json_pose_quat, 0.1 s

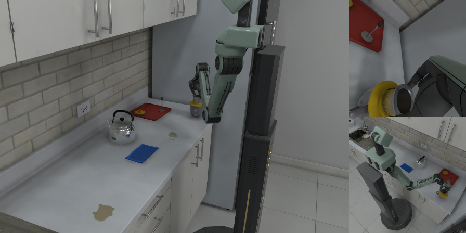R 404 -512 1061, -20 -26 -94, 79 -61 -1, 43, tips 20 13 149, 19 96 150, 8 54 76, -14 52 67. Base. Camera -308 1632 1832, 35 -85 -39, -92 -39 4
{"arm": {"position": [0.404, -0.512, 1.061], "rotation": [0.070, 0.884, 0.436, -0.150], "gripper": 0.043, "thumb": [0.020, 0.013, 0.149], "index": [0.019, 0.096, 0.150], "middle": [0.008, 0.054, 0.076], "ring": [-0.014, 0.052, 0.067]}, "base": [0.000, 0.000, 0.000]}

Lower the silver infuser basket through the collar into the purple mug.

{"arm": {"position": [0.404, -0.511, 1.040], "rotation": [0.072, 0.884, 0.436, -0.150], "gripper": 0.028, "thumb": [0.020, 0.029, 0.148], "index": [0.021, 0.082, 0.149]}}
